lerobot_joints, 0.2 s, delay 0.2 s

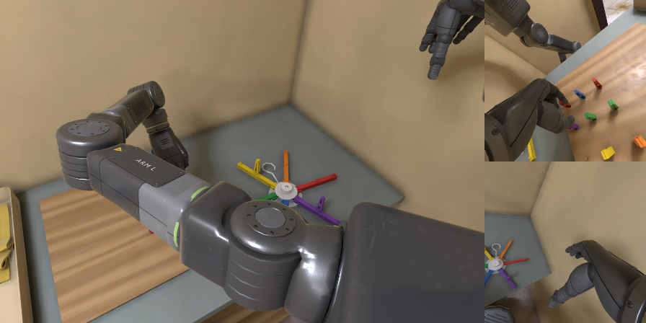R joints 126 9 -82 84 -92 98 -106, 435 45 506, -1 0 -100, 100 0 -1, 96, tips 15 -12 123, 21 106 124, 4 106 125, -13 107 122, -28 104 102. L joints 76 77 -91 64 117 -104 -142, 304 554 120, 1 -1 -100, 61 79 -1, 16, tips 15 -25 124, 15 -69 126, 6 -43 74, -10 -41 66, -21 -39 59. Torso joints 386. Base. Camera -176 200 741, 69 21 -69, 33 -94 4
{"right_j1.pos": 125.9, "right_j2.pos": 9.3, "right_j3.pos": -82.3, "right_j4.pos": 83.9, "right_j5.pos": -91.7, "right_j6.pos": 97.5, "right_j7.pos": -105.6, "right_grip.pos": 100, "right_thumb_x.pos": 14.9, "right_thumb_y.pos": -12.0, "right_thumb_z.pos": 123.1, "right_index_x.pos": 21.1, "right_index_y.pos": 105.6, "right_index_z.pos": 124.2, "right_middle_x.pos": 3.9, "right_middle_y.pos": 106.3, "right_middle_z.pos": 125.3, "right_ring_x.pos": -12.5, "right_ring_y.pos": 106.7, "right_ring_z.pos": 121.6, "right_little_x.pos": -28.2, "right_little_y.pos": 104.4, "right_little_z.pos": 102.2, "left_j1.pos": 75.6, "left_j2.pos": 77.4, "left_j3.pos": -91.1, "left_j4.pos": 64.2, "left_j5.pos": 117.4, "left_j6.pos": -103.9, "left_j7.pos": -141.8, "left_grip.pos": 17, "left_thumb_x.pos": 14.9, "left_thumb_y.pos": -25.1, "left_thumb_z.pos": 124.3, "left_index_x.pos": 15.3, "left_index_y.pos": -68.6, "left_index_z.pos": 125.5, "left_middle_x.pos": 6.1, "left_middle_y.pos": -43.3, "left_middle_z.pos": 74.1, "left_ring_x.pos": -9.8, "left_ring_y.pos": -40.6, "left_ring_z.pos": 66.2, "left_little_x.pos": -21.3, "left_little_y.pos": -39.1, "left_little_z.pos": 59.5, "t1.pos": 386.5, "forward.pos": 0.0, "left.pos": 0.0, "turn_left.pos": 0.0}

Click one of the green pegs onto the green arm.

{"right_j1.pos": 125.9, "right_j2.pos": 9.4, "right_j3.pos": -82.3, "right_j4.pos": 83.9, "right_j5.pos": -91.6, "right_j6.pos": 97.5, "right_j7.pos": -105.6, "right_grip.pos": 100, "right_thumb_x.pos": 14.9, "right_thumb_y.pos": -12.0, "right_thumb_z.pos": 123.1, "right_index_x.pos": 21.1, "right_index_y.pos": 105.6, "right_index_z.pos": 124.2, "right_middle_x.pos": 3.9, "right_middle_y.pos": 106.3, "right_middle_z.pos": 125.3, "right_ring_x.pos": -12.6, "right_ring_y.pos": 106.7, "right_ring_z.pos": 121.6, "right_little_x.pos": -28.2, "right_little_y.pos": 104.3, "right_little_z.pos": 102.2, "left_j1.pos": 71.8, "left_j2.pos": 75.0, "left_j3.pos": -91.8, "left_j4.pos": 56.6, "left_j5.pos": 115.6, "left_j6.pos": -103.0, "left_j7.pos": -149.4, "left_grip.pos": 16, "left_thumb_x.pos": 15.0, "left_thumb_y.pos": -24.8, "left_thumb_z.pos": 123.8, "left_index_x.pos": 15.2, "left_index_y.pos": -68.2, "left_index_z.pos": 125.5, "left_middle_x.pos": 5.8, "left_middle_y.pos": -42.8, "left_middle_z.pos": 73.7, "left_ring_x.pos": -9.9, "left_ring_y.pos": -40.6, "left_ring_z.pos": 65.5, "left_little_x.pos": -21.2, "left_little_y.pos": -39.0, "left_little_z.pos": 60.0, "t1.pos": 386.5, "forward.pos": 0.0, "left.pos": 0.0, "turn_left.pos": 0.0}
